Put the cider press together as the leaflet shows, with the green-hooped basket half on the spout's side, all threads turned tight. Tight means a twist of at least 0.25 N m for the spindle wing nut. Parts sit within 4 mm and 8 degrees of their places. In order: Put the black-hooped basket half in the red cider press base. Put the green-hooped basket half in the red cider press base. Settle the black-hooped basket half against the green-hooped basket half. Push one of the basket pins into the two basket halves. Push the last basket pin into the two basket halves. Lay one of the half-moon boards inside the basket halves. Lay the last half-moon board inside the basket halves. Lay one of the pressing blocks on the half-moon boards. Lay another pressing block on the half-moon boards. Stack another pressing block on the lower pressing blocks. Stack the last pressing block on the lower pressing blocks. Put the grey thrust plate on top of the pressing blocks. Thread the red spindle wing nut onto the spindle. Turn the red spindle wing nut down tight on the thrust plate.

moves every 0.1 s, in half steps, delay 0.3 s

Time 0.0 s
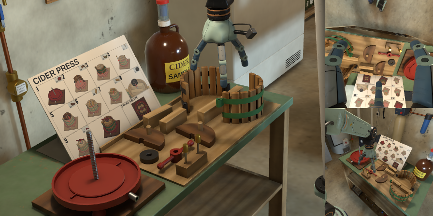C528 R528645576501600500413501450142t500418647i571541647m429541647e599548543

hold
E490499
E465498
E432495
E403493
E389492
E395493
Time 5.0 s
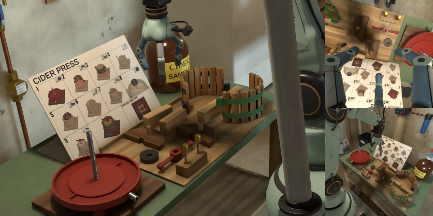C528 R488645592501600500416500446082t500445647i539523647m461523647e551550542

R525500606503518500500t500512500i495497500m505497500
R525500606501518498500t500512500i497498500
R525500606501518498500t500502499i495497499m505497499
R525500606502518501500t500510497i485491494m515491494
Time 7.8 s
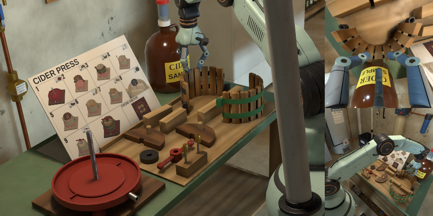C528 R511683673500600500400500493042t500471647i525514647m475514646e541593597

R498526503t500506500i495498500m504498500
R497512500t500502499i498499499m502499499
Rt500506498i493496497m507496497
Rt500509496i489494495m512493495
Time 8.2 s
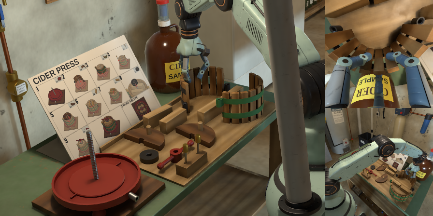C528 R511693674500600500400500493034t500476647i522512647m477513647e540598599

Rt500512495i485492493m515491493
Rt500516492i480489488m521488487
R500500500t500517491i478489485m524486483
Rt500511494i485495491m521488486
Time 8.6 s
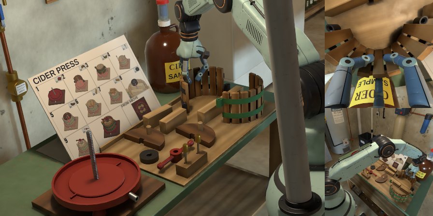C528 R511694674500600500400500492019t500483644i514507643m484510645e540598599

Rt500512494i487499495m523485485
Rt500512494i487500495m523484484
Ri486500494m523483484
Rt500513492i485500492m523482482
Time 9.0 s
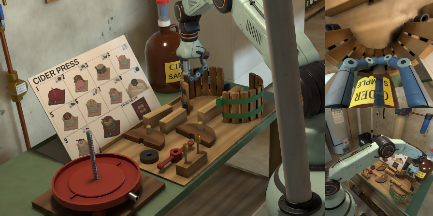C528 R511694674500600500400500493007t500490642i507499639m487509644e540598599

Ri484500492m524481481
Rt500514491i483500491m524481480
Rm525480480
R502500501i482501491m525480479
hold
R502498501
Ri482502491m525479478
hold
Ri482503492m525478478
R500488500
R500468500i483504492
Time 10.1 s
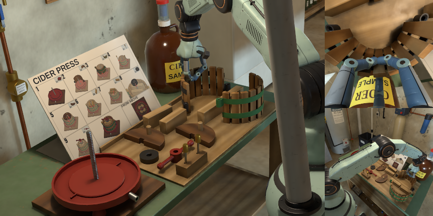C528 R511694674500600500400500493006t500490642i507499640m486509644e540598599

R498442499
R493422495i483505492m524479479
R484410488
R468404480498498499500
R450412467498496499500
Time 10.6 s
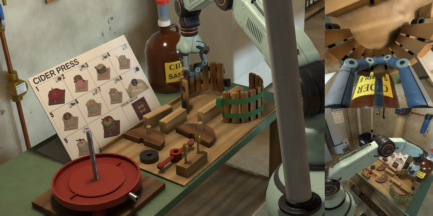C528 R511685674500600500400500493006t500490642i507500641m486508644e541593597

R435428454t499514491i483506492
R426444445500496500500
R418460439t499514491i484507493
R417472434499496502500
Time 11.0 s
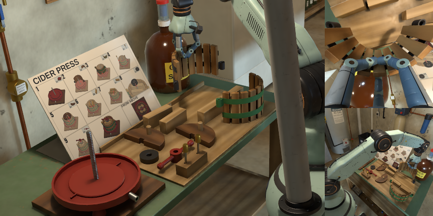C528 R504668669500600500400500491006t500490642i506500641m485508644e539588592

R418476429497496500500
R420474429498496499500i483493487m527486482
R420474426500496500500
R424476424499496502500
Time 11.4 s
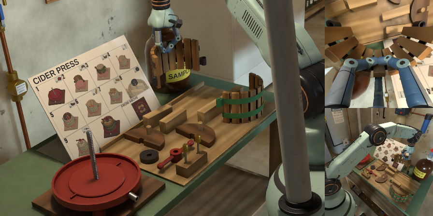C528 R487659657500600501401500489006t500490642i506500641m485508644e533582584

R426476421499496502500t500515491i482496488m524484482
R429476418497494500500
R431476417
R436476418500496500500m523482482
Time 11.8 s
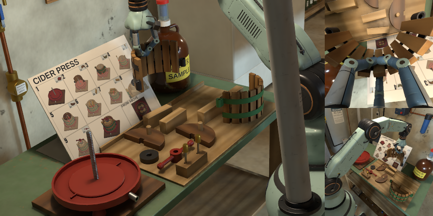C528 R470654641500600501401500486006t500490642i507499640m487509644e527579576

R437478416500496500500
R439484410499496502500
R439494406497496500500
R444504406497494500500
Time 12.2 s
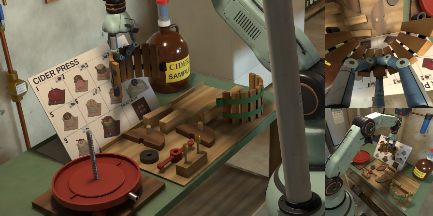C528 R455649623500600500402500483006t500490642i507499640m487509644e521577568

R448514407
R451526406500496500500i482498488m523481482
R454536409500496500500
R458544407499496502500
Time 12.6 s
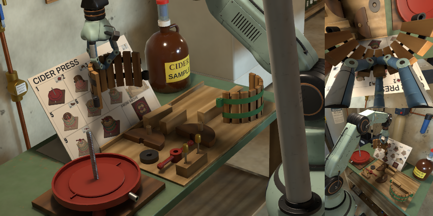C528 R440648601499600500402499479006t500490642i507499640m487509644e515576557

R462546412499496502500
R466550410
R468550411498496499500
R469548412i481498488m522480481
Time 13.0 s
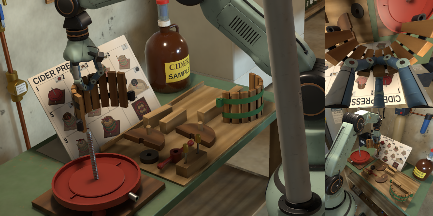C528 R431657581499600500403499476006t500490642i507499640m486509644e510577549

R474546415499496502500
R479538426
R485526448
R492516470498498499500
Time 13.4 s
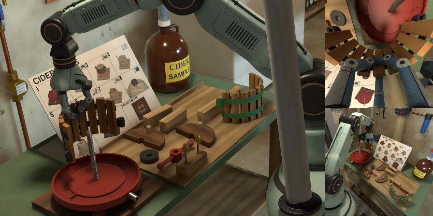C528 R424667564500600500403500474006t500490642i507499640m486509644e506580544

R498504489i481499488
hold
hold
R502510504496500499500
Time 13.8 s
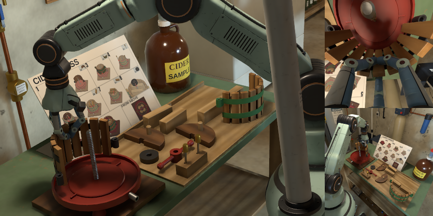C528 R421674551499600500404499472006t500490643i506499640m486508644e502583539

R503522507494500498500
R508526503495500497500
R511522498497500498500t501515490i481500489m522479481
R512516494
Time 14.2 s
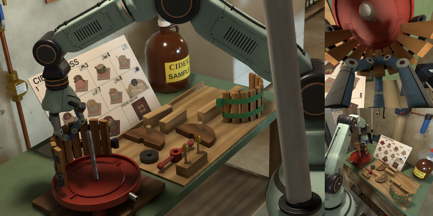C528 R421674551499600499404499472006t500490643i506499640m486508644e502583540

R507512493
R503508495
R504508498
hold
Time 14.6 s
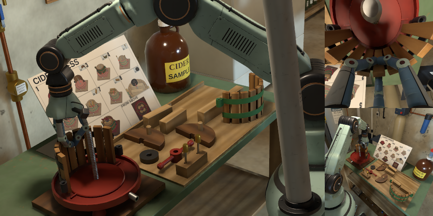C528 R423680551501600496404499472006t500490642i506499640m486508644e501584541

hold
R500502500500498500500t501512493i488497492m518484487
R500502500500494500500t500504498i495500498m507494497
R501502498500492500500t500499500i501501500m499500500
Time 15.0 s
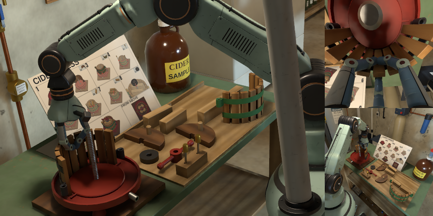C528 R423681551500600496404499472006t500490642i506499640m485508644e501584540

R501502498501492498500t500497500i503502500m498501500
R501502498503492500500t500495500i504503500m497502500
R501502498503492500500t500485502i513510503m491506500
R502500497504494501500t500482503i514511505m489508501
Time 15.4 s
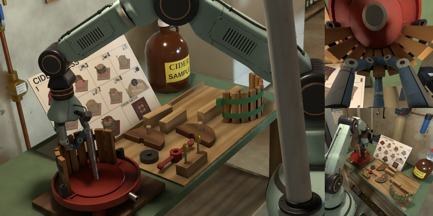C528 R423681551500600497405499468008t500489643i507500640m484508645e502584540

R502500497504496501500t500488503i513511505m492506501
R501498498502498501500i508507504m498502501
R502500501i505504502
R502500501
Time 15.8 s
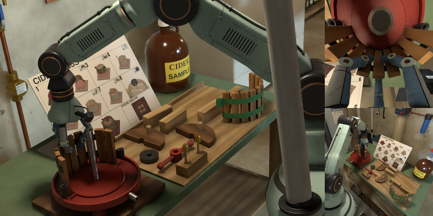C528 R424682550501600499407500463030t500476645i516507643m476513645e502584539

hold
Rt500499500
hold
R500496500
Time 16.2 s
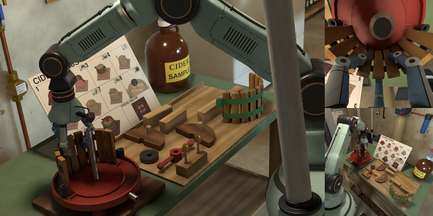C528 R424682550500600500407500462043t500471646i525514646m474515646e502583539

R500480500
R500460500
R500446500
R503440502500502500500i499500500
R516442509500510500500t500503500i495498499m504497499
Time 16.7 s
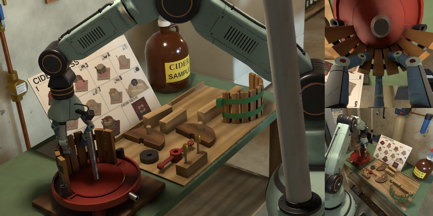C528 R424677550500600500407500462043t500470646i525514646m474515646e503581539

R532452520500522500500t500499500i500501500m499500500
R555470534498538499500t500503499i496498499m504497499
R572486544498550499500t500499501i502501501m499501501
R581498548501554498500
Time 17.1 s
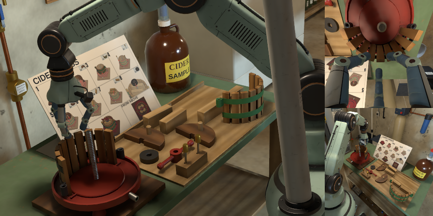C528 R426666551500600500405500467040t500471646i523514646m476514646e507577539

R583504549501554498500t500499501
R581508548498554499500
R580510549498556499500
R580510549501554498500
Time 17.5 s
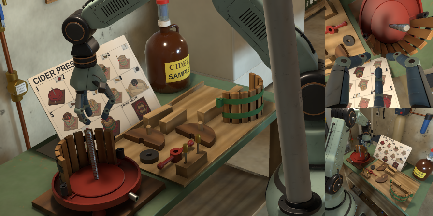C528 R444664562499600500400499508041t500471647i524514647m475514647e521565542

R581510548501554498500
R580510547500554497500
R581510548500556497500
R577508547500554500500
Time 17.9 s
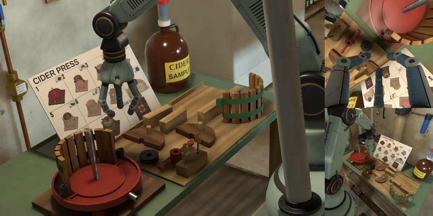C528 R460666571499600500410499543042t500471647i524514647m475515647e529560544

R579508548500552500500
R580510547501552498500
R581510548501554498500
R580510547500554497500
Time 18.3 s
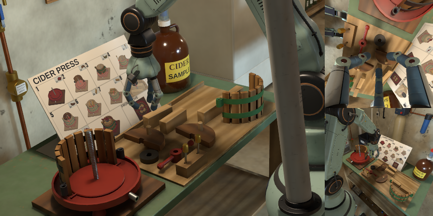C528 R479668583499600499439500579042t500471647i524514647m475515647e540555547

R579510548500554497500
R580510549501554498500
R580510549501554498500
R581510548500554500500
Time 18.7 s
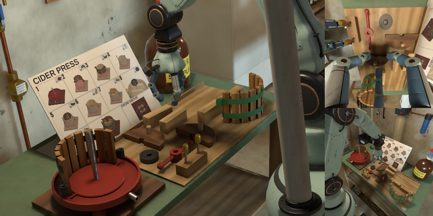C528 R495670592500600499471501596042t500471647i524514647m475515647e545554548

R580510547501554498500
R580510547501554498500
R579510548501552498500
R581510548501554498500
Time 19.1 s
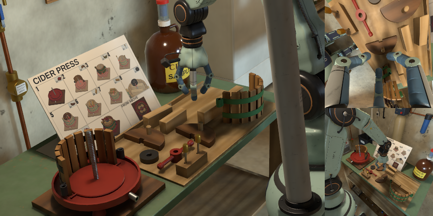C528 R515673604499600499517501598042t500471647i524514647m475515647e551552551

R581510548501554498500
R581510548501554498500
R579510548501554498500
R579510548501554498500
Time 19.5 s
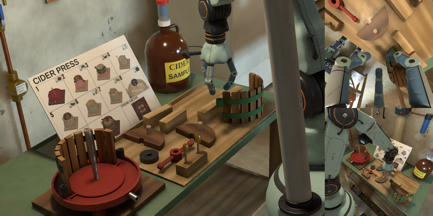C528 R530675613499600500551501586042t500471647i524514647m475515647e554553554

R579510548501552498500
R576510544500550500500
R573508542500548500500
R553506533501536498500
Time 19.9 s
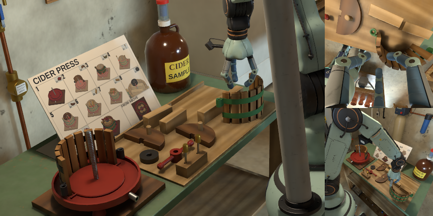C528 R547677623499600500581501558042t500471647i524514647m475515647e558555560

R535504523501524498500
R517502510501512498500
hold
hold
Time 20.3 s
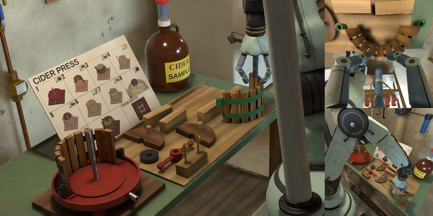C528 R561679631499600500595501530042t500471647i524514647m475515647e562557567

hold
hold
R492520497
R487540494500498500500
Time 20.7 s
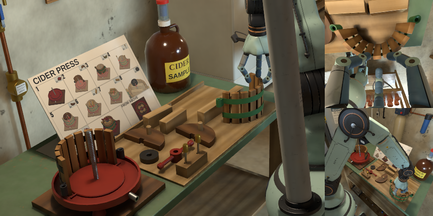C528 R562679632500600500596500527042t500471647i524514647m475515647e563558568

R491552496
R498554499t500506500i495497500m505497500
R504548498
R505536496t500506500
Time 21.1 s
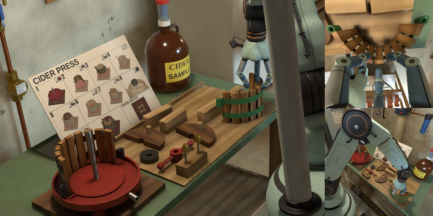C528 R561684631500600500596500528042t500471647i524514647m475515647e562559570

R502520497t500504498i496497498m504497498
Rt500508497i490495496m509494496
Rt500501500i499500500m501499500
Rt500502501i497499501m502499501
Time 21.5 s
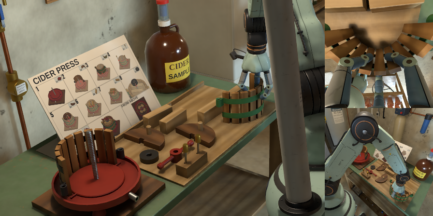C528 R561694631500600500596500528031t500477647i520511647m480512647e562563576

Rt500501502i499500502m496502502
Rt500503501i497499501
Rt500505500i496498500
Rt500506500i495498500m499501500
Rt500506500i495498500
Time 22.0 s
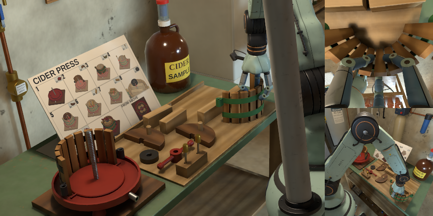C528 R561694631499600500596500528022t500481646i516509646m483510646e561563577

Rt500506500i495498500
Rt500506500i494497500
Ri494497499
Rt500500499i494497499
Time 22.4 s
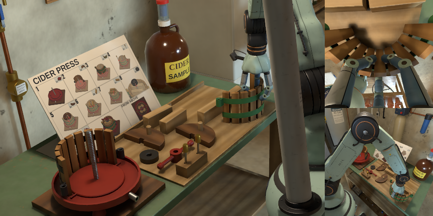C528 R561694631499600500596500528018t500487647i513507647m480511647e561563577

Rt500505497i493497496m505497498
Rt500511494i487493491m513492494
Rt500514493i485492489m516491492
Rt500513493i484492489m516491492
